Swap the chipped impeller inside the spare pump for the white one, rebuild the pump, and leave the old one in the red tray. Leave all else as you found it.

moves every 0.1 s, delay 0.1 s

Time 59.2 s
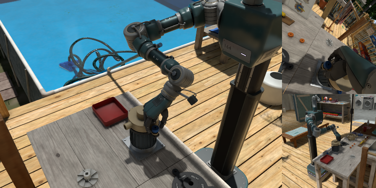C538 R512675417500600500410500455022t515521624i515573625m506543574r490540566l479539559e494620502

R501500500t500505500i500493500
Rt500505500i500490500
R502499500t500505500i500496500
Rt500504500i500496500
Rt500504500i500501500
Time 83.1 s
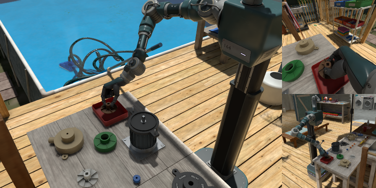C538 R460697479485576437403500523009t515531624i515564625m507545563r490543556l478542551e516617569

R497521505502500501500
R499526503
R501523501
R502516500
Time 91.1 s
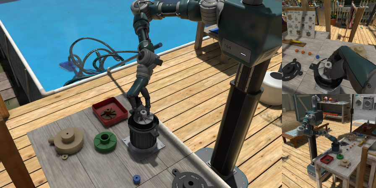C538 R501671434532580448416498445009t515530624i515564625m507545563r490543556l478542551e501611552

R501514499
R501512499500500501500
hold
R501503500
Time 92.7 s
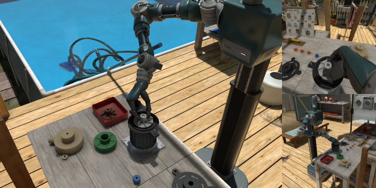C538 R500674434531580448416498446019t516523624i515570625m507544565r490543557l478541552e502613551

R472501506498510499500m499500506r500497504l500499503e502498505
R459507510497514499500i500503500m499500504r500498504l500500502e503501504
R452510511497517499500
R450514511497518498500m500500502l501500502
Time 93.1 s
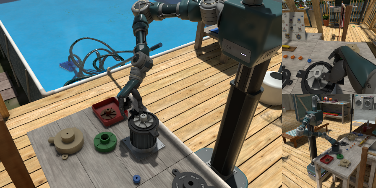C538 R487674437524578442409498459034t515513624i515580625m506543573r490539563l478540556e502613553

R451517510497518498500r500500502
R455524510497517499500l500500502
R460531509497515499500r500501501
R470539507498511499500r500501501
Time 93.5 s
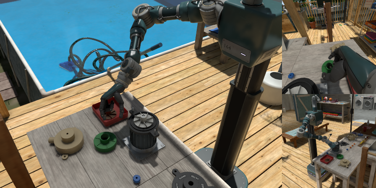C538 R467683441511575434402499483034t515513624i515580625m506543574r490540565l478540558e503618553

R480541504499508500500e503525487
R492535502l501499501
R498524500500502500500
R501512500
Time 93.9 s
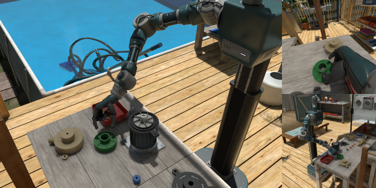C538 R459698442505574433400500492034t515513624i515580625m506543574r490540566l479539559e505627548

hold
hold
hold
R502504495
R502509489
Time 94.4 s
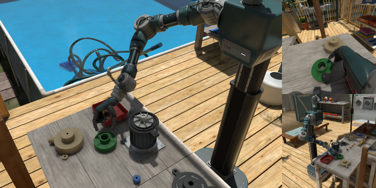C538 R459700442505574433400500492034t515513624i515580625m506543574r490540566l479539560e505629547

R503513485
R503513484t500503500i500497500
R503511486t500509500i500492500
R502507490t500503500i500498500
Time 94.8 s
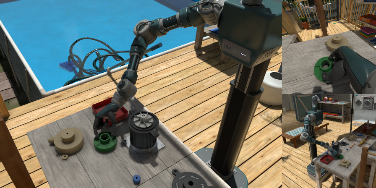C538 R459705436506574433400500492032t515514624i515579625m506543574r490540566l479539560e505634542

R501504495t500509499i501492499m500500498r500500498l500501499
Rt500502500i500496500m500501500r499500500l500501500
Rt500498500i500499500r500500501
R502499500t500506499i500494499m501500500r500500499l500499500
Rt501514497i502486497m500500497r500500497l500500497
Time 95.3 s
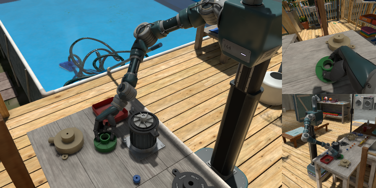C538 R459707434505574433400500492025t515519624i515574625m506544574r490540566l479540559e505636539

R502497500t501520496i502481496
R501486500m500500497r500500497l501501497
R502472500t502520496i502481495m500500497r500500497l501501498e493482507
R503456499m500500497l501501498e490472510
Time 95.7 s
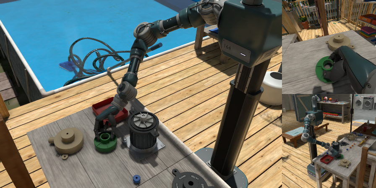C538 R460705434505574433400500492022t515521624i515573625m506544571r490540563l479540556e505635540

R506445500500499500500m500500497r500500497l500500498e490467513
R509440500500498500500e492466515
R514442500500497500500m500500497r500501497l500500498e495468515
R520444499500496500500e498472515
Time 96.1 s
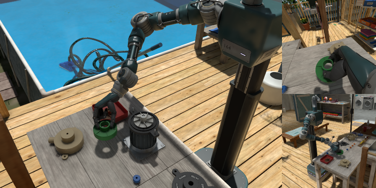C538 R461685435506574433400500491022t515521624i515572625m506544567r490540559l479540554e502623545

R527449499500494500500m500500497r500501498l500501498e500474515
R538457500500491500500
R547468500500489500500
R554480499500488500500m500501499r500501499l500501499
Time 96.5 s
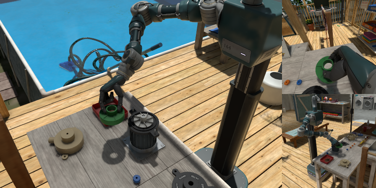C538 R471665434511574433401500484022t515521624i515572625m506544564r490541557l478541552e501613551

R556490499500488500500
R553497499500488500500
R544502499500490500500e502500504
R528507499500494500500
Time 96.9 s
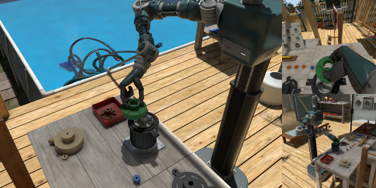C538 R493659435522574436405500468023t515521624i515572625m506545563r490542556l478542551e503611555

R514511499500497500500
R505509500
hold
hold
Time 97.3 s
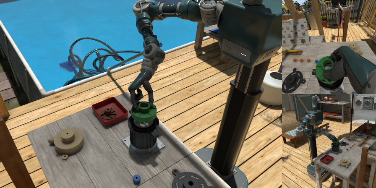C538 R501663434525574437407500462023t515521624i515572625m506545563r490542556l478542551e503613555

hold
R500505499501500497500
R499512498502500495500
R499516498503500494500
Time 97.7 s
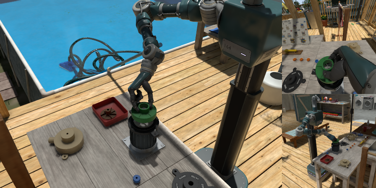C538 R501664434527573438407502462023t515521624i515572625m506545563r490542556l478542551e503613555

R499516499503500494500
R500512499502500496500
R501509499
R501505499
